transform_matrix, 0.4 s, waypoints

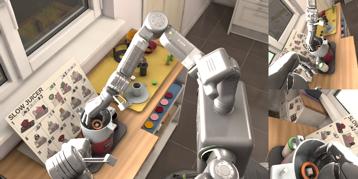R 508 -24 958, 3 5 -100, 87 49 5, 39, tips 15 16 124, 23 70 125, 6 71 125, -10 41 61, -21 40 55. L 461 261 1153, 0 -1 -100, -20 98 0, 30, tips 15 -25 124, 24 -69 125, 6 -69 125, -10 -40 66, -21 -39 60. Base. Camera 261 667 1957, 8 -67 -74, -99 -13 0
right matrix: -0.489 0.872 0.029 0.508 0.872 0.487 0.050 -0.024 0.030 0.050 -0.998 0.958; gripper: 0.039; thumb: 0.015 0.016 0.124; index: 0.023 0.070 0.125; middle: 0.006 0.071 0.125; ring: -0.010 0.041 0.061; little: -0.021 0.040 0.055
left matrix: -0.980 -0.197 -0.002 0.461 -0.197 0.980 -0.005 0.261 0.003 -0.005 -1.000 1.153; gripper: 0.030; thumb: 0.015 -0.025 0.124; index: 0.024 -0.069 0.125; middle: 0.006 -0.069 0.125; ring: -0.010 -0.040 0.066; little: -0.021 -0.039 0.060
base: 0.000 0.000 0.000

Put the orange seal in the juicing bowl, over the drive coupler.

right matrix: -0.490 0.871 0.031 0.509 0.871 0.489 0.051 -0.023 0.029 0.052 -0.998 0.936; gripper: 0.027; thumb: 0.016 0.020 0.124; index: 0.023 0.068 0.125; middle: 0.006 0.070 0.125; ring: -0.011 0.041 0.060
left matrix: -0.980 -0.198 -0.003 0.461 -0.198 0.980 -0.004 0.261 0.003 -0.003 -1.000 1.153; middle: 0.007 -0.070 0.125; ring: -0.010 -0.040 0.067; little: -0.021 -0.040 0.060
